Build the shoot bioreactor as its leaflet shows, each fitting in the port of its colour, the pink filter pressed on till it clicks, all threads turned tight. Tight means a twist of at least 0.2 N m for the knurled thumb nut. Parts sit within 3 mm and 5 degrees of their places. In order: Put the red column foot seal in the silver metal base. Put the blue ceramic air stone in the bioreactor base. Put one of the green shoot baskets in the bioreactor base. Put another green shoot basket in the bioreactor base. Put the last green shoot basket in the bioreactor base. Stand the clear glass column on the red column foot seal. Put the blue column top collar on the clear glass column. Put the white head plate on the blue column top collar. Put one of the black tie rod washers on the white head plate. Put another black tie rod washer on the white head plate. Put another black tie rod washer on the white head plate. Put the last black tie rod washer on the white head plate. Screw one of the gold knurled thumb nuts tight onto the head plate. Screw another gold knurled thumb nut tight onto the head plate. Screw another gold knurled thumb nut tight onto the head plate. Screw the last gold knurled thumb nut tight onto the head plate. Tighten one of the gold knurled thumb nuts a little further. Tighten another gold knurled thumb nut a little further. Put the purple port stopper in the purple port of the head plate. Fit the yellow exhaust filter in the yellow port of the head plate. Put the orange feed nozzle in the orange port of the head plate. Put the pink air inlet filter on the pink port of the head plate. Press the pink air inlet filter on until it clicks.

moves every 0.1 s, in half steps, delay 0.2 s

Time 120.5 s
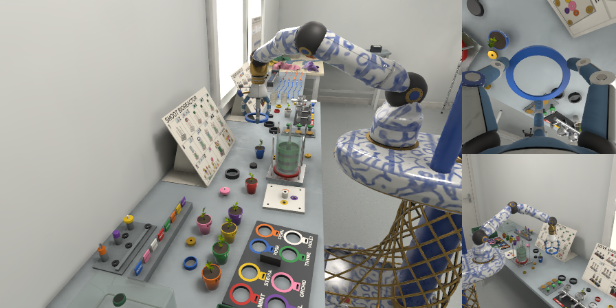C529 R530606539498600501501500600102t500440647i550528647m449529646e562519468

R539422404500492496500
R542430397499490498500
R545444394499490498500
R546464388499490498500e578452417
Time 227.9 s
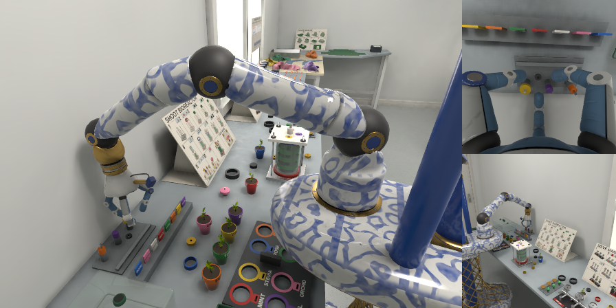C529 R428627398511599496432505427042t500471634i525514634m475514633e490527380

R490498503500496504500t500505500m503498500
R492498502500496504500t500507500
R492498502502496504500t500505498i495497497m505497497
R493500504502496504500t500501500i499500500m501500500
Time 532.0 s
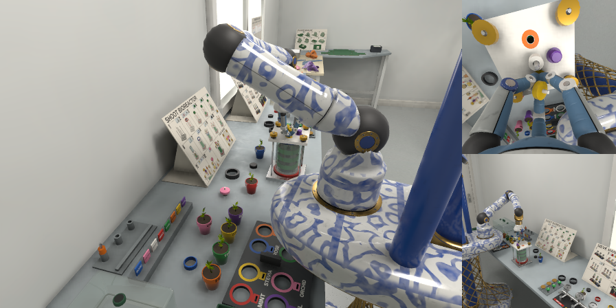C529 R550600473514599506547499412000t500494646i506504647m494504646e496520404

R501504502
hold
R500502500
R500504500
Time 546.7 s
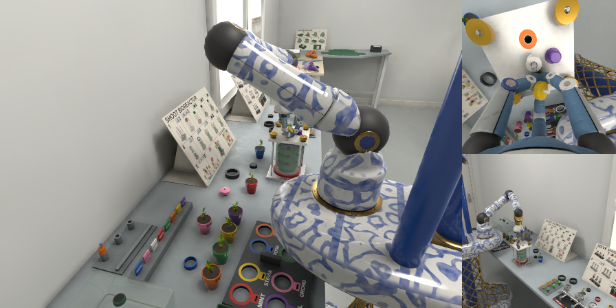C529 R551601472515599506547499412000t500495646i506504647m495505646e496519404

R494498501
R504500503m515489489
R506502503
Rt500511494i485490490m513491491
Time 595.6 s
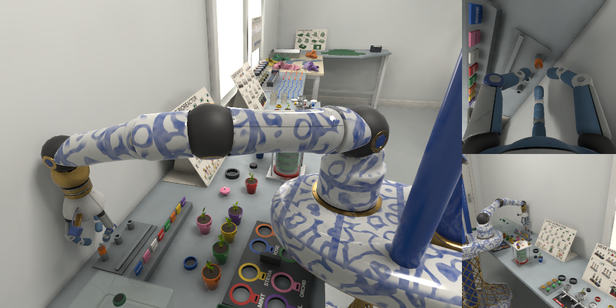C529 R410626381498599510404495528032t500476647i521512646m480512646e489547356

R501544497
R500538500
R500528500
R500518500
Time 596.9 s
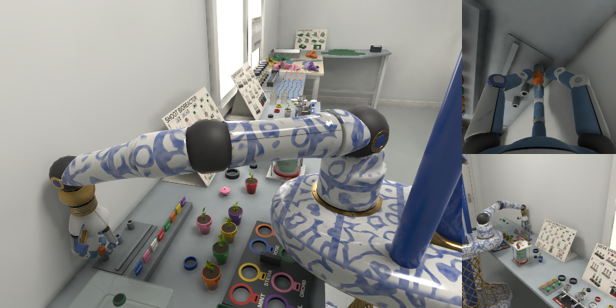C529 R410638380497599511404494528023t500481647i517510646m483510646e488553356

Rt500499500i496498500m504497500
Ri501500500m504497500
Rt500504498i497498498m503498498
Rt500511496i491495495m509495495
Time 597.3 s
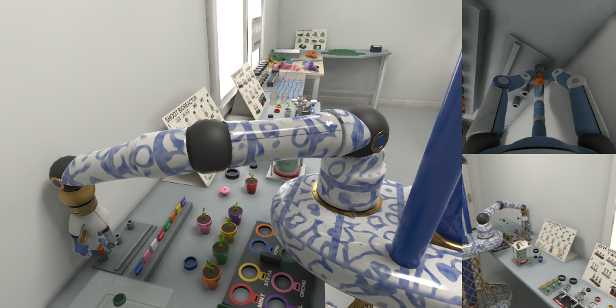C529 R410638380497599511404494528016t500484647i514508647m487508647e488553356

Rt500514494i485492492m513493491
Rt500510496i488493494m510494494
hold
hold
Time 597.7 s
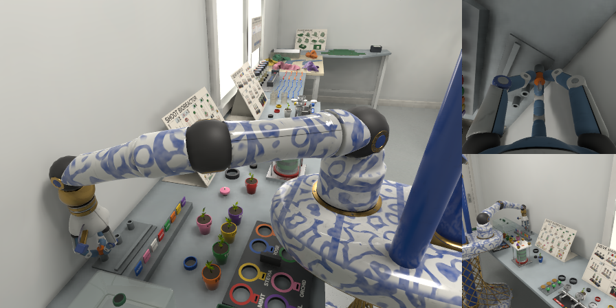C529 R410638380497599511404494528013t500486646i514508646m489507646e488553356

R501494502m510494494
R500490500
R500482500t500510495i488492493m511494494
R500476500
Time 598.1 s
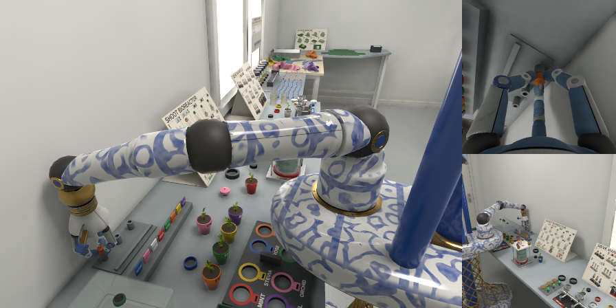C529 R410637380497599511404494528013t500486646i513508646m489507646e488553356

R501468502i487492493
R501466502m512493493
R500476500t500511495i486492492
hold
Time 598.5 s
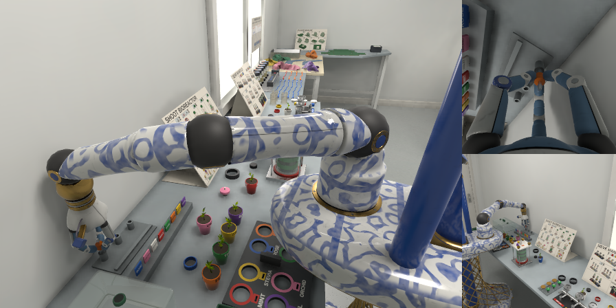C529 R410632381497599510404494528013t500486646i513508646m489507646e489549356

Ri486491492
Rt500511494m513493492
R501494502t500512494i485491491
R503468501m514492492
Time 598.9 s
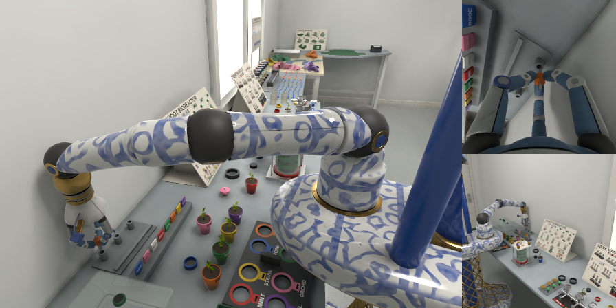C529 R410630380497599511404494528012t500486646i513508646m489507646e489548356

R508442507i484490491e510466493
R535428527500502500500e523442479
R562430548499504498500e535424472
R585444565497506499500e541416475
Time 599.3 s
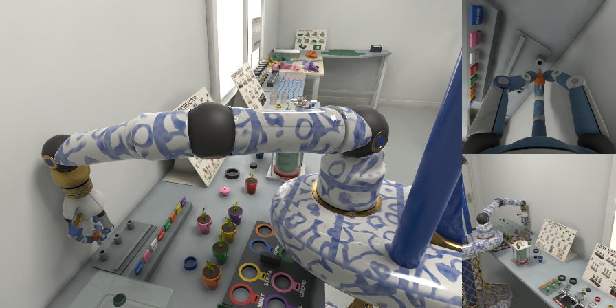C529 R411622382497599510404494528012t500487646i513509646m489507646e491541354

R596458576497508499500e541424483
R602468579499508498500
R602468579499508498500
R604468578499506498500
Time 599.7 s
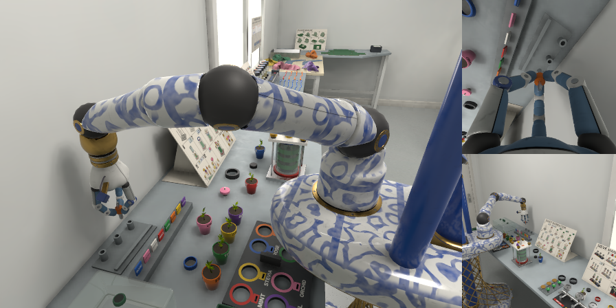C529 R430611395497600508406494533012t500487646i513508646m489507646e500525350

R602468579499506498500e533442514
R602468579499508498500e530448518
R602468579501508497500e529450525
R603468581501508497500e529452532
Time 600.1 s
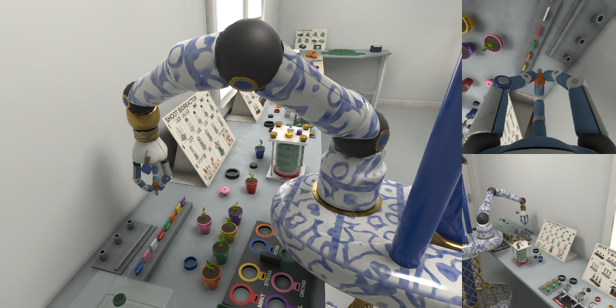C529 R448606409497600507407495536012t500487646i513508646m489507646e505514352

R603468581499508498500e526456536
R603468581499508498500e524458539
R603468581499508498500e523460542
R605468580499508498500e523464547
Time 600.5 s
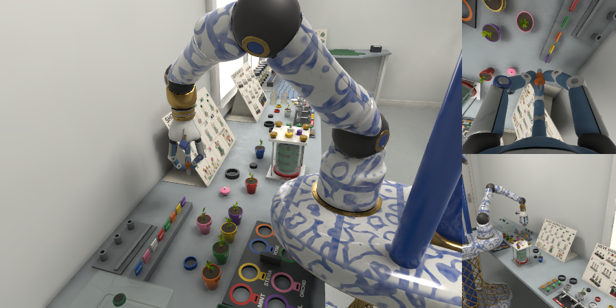C529 R472599426497600505409495542012t500487646i513508646m489507646e513501361

R605468580498508496500e522468549
R605468580500506496500e521472552
R604468582501508497500t500513493i484490490m514493492e521476555
R603468581499508498500e518480558
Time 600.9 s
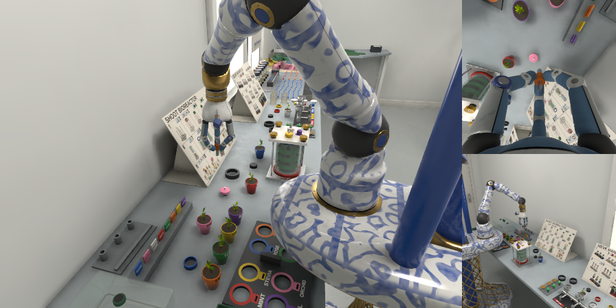C529 R493593442498600504412497547012t500487646i513508646m489507646e518494371

R605468580499508498500e517482561
R605468580499508498500e516486564
R606468581499508498500e516490567
R606470581498506496500e514494572
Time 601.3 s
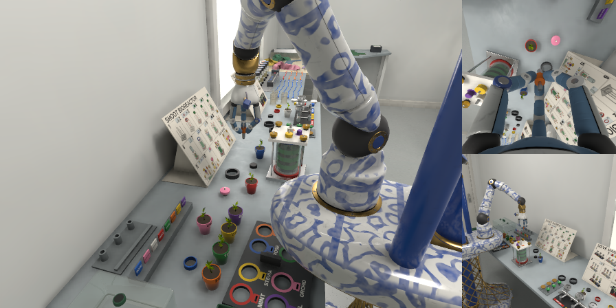C529 R515586457498600502414497551012t500487646i513509646m489507646e523490384

R605474580498506496500e514498576
R606482579501508497500e512506580
R606492577501508497500e510514586
R596514573499506498500e508522591
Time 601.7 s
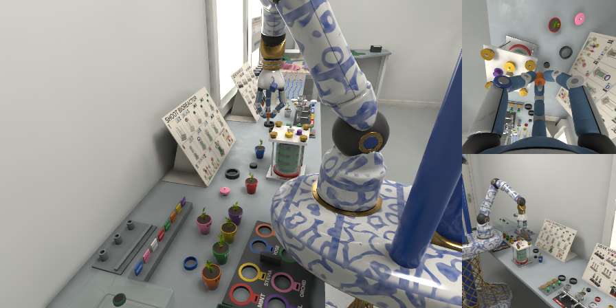C529 R536581474499600500417499556012t500487646i513509646m489507646e526489400

R582536563499506498500e506528590
R551552539e499528564
R520554516e493522538
R503536501
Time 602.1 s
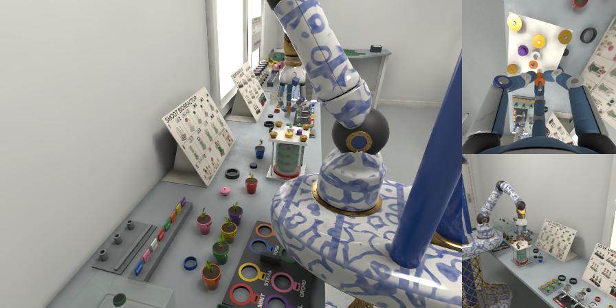C529 R555585487500600499420501560012t500487646i513509646m489507646e527494418

R500514500
hold
hold
hold
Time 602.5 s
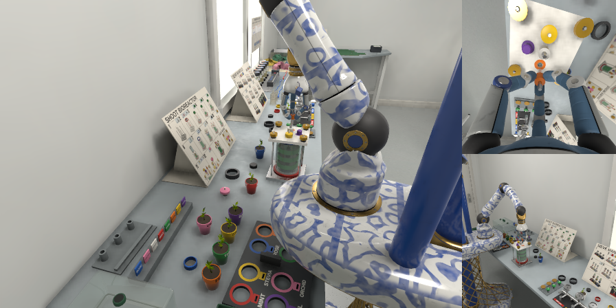C529 R556591488500600500420500560012t500487646i513509646m489507646e526496420

hold
R499506498
R499514498501500502500i484490490m514494493
R499520498
R500518500
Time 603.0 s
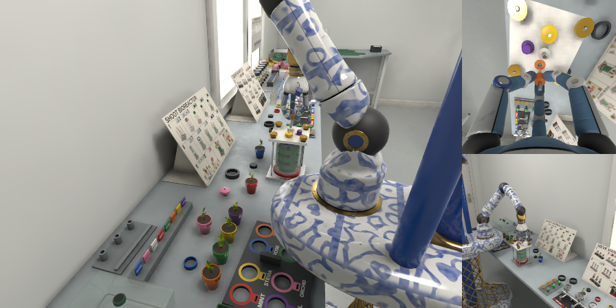C529 R556592488501600500420500560012t500487646i513509646m489507646e526496420

R500514500
R500508500
hold
hold
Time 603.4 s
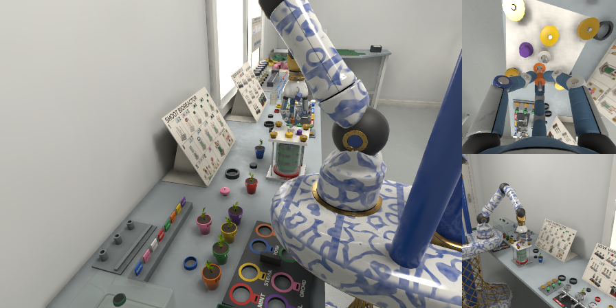C529 R556595488500600500420500560012t500487646i513509646m489508646e526497421

hold
R500502500
R499506498498502501500
R499510498
R500510500
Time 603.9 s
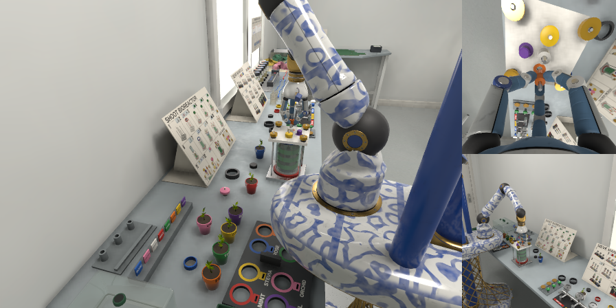C529 R556596488500600500420500560012t500487646i513509646m489508646e526497422

R500510500
R500510500
R500510500
R500510500
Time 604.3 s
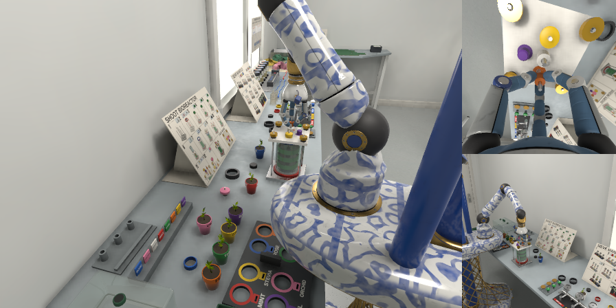C529 R556598488499600500420500560012t500487646i513509646m489508646e526498423

R500510500
R500510500
R500510500
R500510500
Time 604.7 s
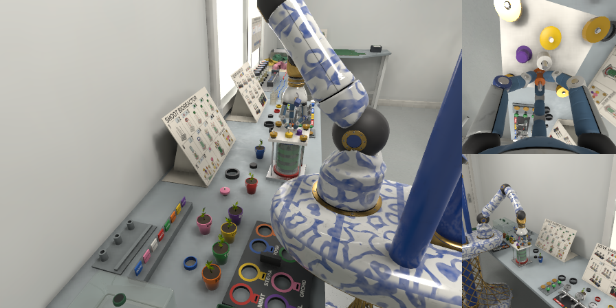C529 R556601488500600500420500560012t500487646i513509646m489508646e526499424

R500508500
hold
R500500500t499512494i484489490m512493493
hold
hold
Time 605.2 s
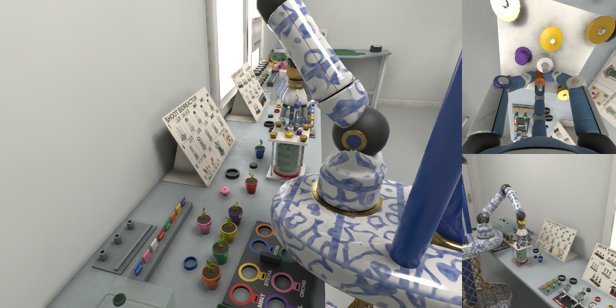C529 R556602488500600500420500560012t500487646i513509646m489508646e526499424

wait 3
Rt499511495i485490491m512494494
Rt500505498i493495497m506497498
Rt500499500i500500501m499500500
Ri501500500
Rt500499500i501501500m499501500
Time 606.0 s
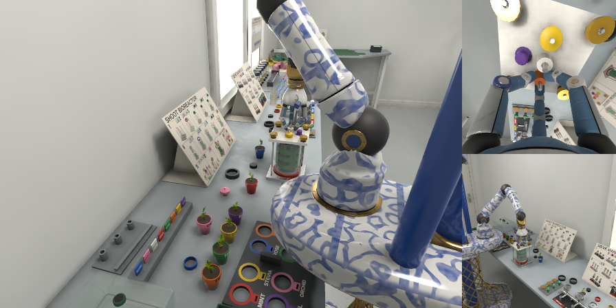C529 R556602488500600500420500560013t500487646i513509646m489508646e526499424

Rt500498499i502501499m499501499
Rt500496500i504502500m497502500
Rt500493500i506502500m494503500
Rt500493501i506502501
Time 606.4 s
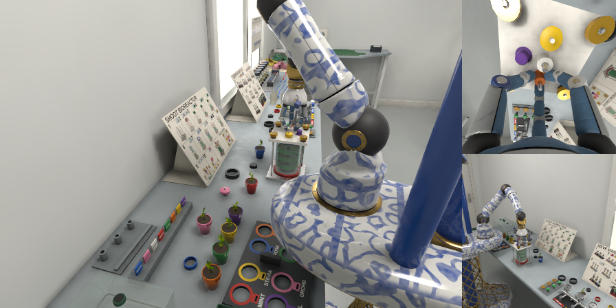C529 R556602488500600500420500560018t500484646i515511646m487509646e526499424

Rt500493501i505501501m495502501
hold
Rm499500500
Rt500499500i500499500
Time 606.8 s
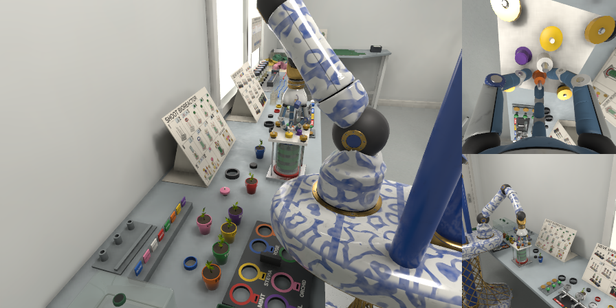C529 R556602488500600500420500560029t500477646i520512647m482511646e526499424

Rt500505499i494496498m506497498
Rt500510497i488493495m512493495
Rt500513495i484491492m515491492
Rt500497501i503502502m495503502
Ri507505504m491505504
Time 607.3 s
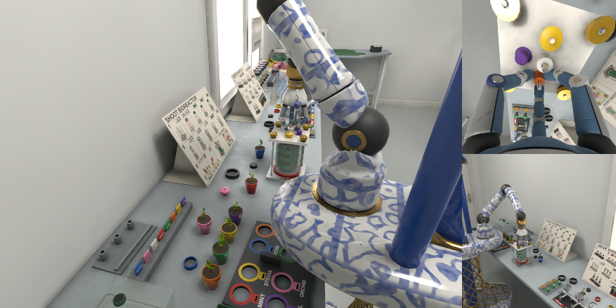C529 R556602488500600500420500560014t500484644i513507644m489506643e525499424

R500498500t500491503i510506504m488507504
R500496500t500493501i508505501m493504501
R500496500t500496500m494503500
Rt500499500i502501500m498501500
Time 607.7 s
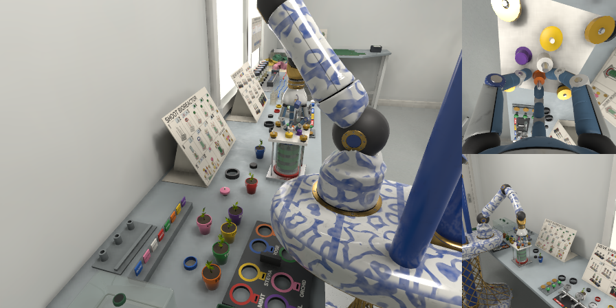C529 R556601488500600500420500560033t500475647i521512647m479512647e526499424

R500498500m501500500
Ri499499500m501500500
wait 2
R500470500
R494440497t500498500i502501500m498501500
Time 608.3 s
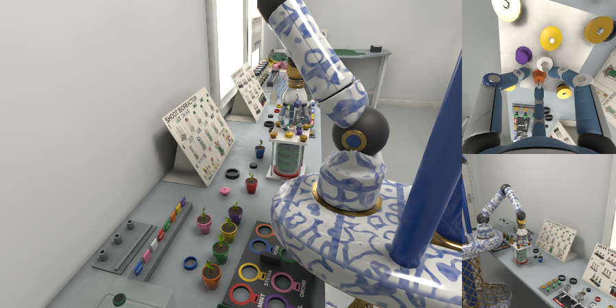C529 R556601488500600500420500560036t500474647i523513647m478513647e526499424

R468428479500508500500t500495500i504503500m496502500
R438436461499518498500m496502500e483476427
R410462444499524498500e469486417
R395488436500528500500e461498416
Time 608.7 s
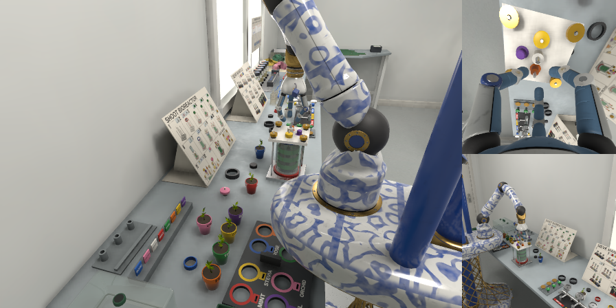C529 R550588484500600500424500565043t500470647i526515647m475515647e526493413

R390504432498530501500e459506420
R390514432498530501500e457514425
R394532435498528501500
R400552438498528501500
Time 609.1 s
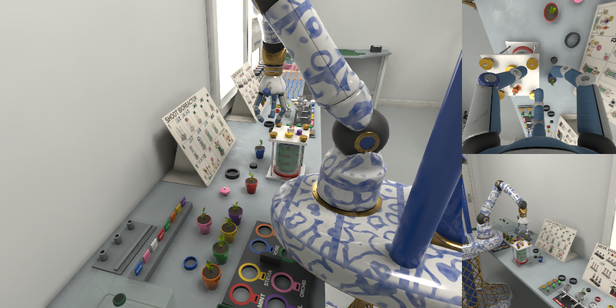C529 R531587472500600500437500578046t500469647i527516647m473515647e520493400

R409570445498526501500
R418584449498522501500e449546469
R421592452498520501500e447552474
R424596452498520501500e451556477
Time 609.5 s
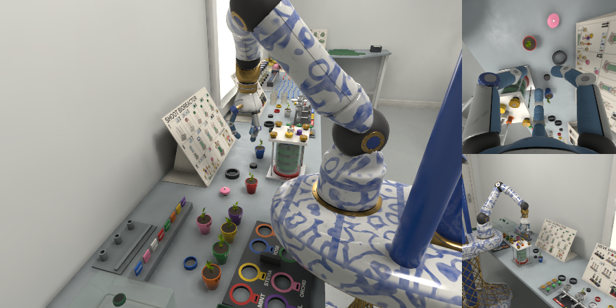C529 R509601459501600500455500589046t500469647i527516647m473515647e507502387

R431596456501520502500e456556481
R438592461501518502500e460556485
R458580473499512503500e467546498
R479564486
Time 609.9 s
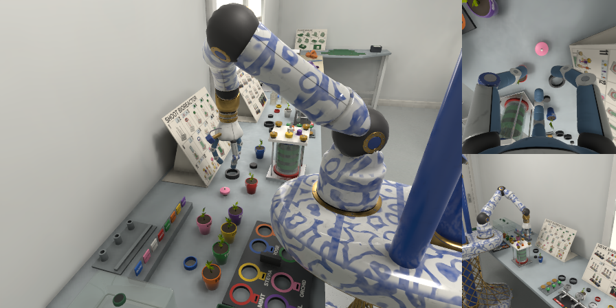C529 R496618451501600500466500594046t500469647i527516647m473515647e500511383

R494536497
hold
hold
hold
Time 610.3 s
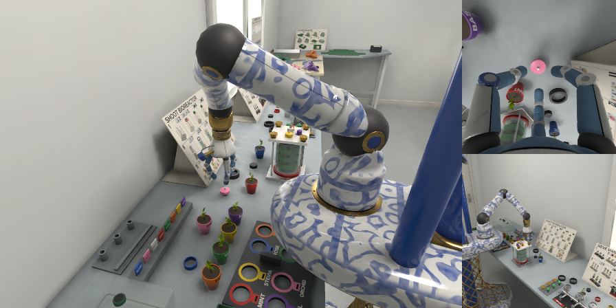C529 R491629448500600500470500595046t500469647i527516647m473515647e494518383

R504524503500502500500
R506546503
R506556503
R503550501501500502500
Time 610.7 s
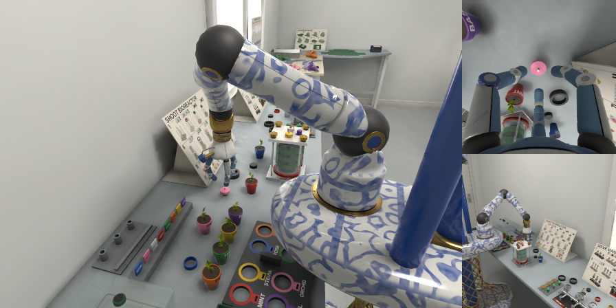C529 R492634449501600500471500596046t500469647i527516647m473515647e493521385

R500540500e487526509
R500530500
R500516500
hold
